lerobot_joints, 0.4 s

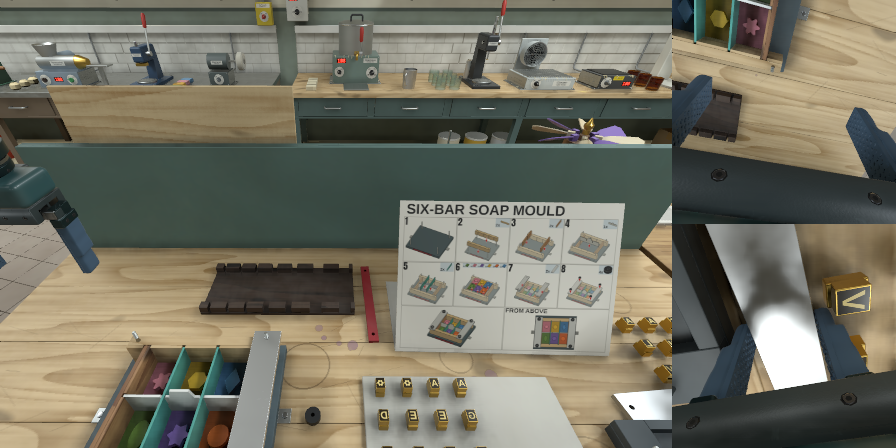R joints 75 68 -117 50 -65 57 -117, 395 -632 14, -1 1 -100, 100 4 -1, 49. L joints 133 68 -125 104 -74 92 -149, 421 371 316, 1 0 -100, 0 100 0, 110. Torso joints 511. Base. Head 0 36. Camera 117 0 594, 81 0 -59, 0 -100 0
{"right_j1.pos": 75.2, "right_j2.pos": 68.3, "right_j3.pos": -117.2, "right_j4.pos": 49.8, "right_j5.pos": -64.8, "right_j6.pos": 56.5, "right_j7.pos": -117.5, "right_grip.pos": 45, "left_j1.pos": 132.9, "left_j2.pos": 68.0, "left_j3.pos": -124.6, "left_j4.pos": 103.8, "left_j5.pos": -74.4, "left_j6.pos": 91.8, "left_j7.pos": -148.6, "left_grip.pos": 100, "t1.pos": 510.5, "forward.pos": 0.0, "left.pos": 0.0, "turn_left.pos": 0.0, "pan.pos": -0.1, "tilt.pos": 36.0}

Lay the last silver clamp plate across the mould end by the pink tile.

{"right_j1.pos": 77.5, "right_j2.pos": 69.6, "right_j3.pos": -117.3, "right_j4.pos": 51.7, "right_j5.pos": -66.7, "right_j6.pos": 57.9, "right_j7.pos": -116.1, "right_grip.pos": 35, "left_j1.pos": 132.9, "left_j2.pos": 68.1, "left_j3.pos": -124.6, "left_j4.pos": 103.8, "left_j5.pos": -74.4, "left_j6.pos": 91.8, "left_j7.pos": -148.6, "left_grip.pos": 100, "t1.pos": 510.6, "forward.pos": 0.2, "left.pos": 0.0, "turn_left.pos": 0.0, "pan.pos": -0.1, "tilt.pos": 35.9}
